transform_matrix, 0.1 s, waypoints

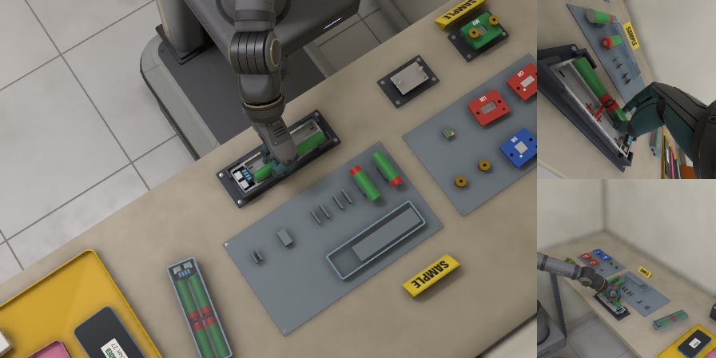R 406 -192 29, 4 -30 -95, 100 -1 5, 7, tips 13 25 104, 13 51 105, 6 38 54. Base. Camera 704 -403 1230, -23 16 -96, 56 83 0
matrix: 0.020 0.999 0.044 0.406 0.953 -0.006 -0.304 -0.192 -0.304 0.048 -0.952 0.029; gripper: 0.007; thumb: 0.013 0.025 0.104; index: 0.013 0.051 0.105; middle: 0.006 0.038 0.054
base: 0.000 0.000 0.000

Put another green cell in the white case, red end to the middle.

matrix: 0.021 0.999 0.045 0.406 0.953 -0.006 -0.303 -0.192 -0.302 0.049 -0.952 0.028; gripper: 0.011; thumb: 0.013 0.021 0.104; index: 0.013 0.055 0.105; middle: 0.006 0.037 0.055
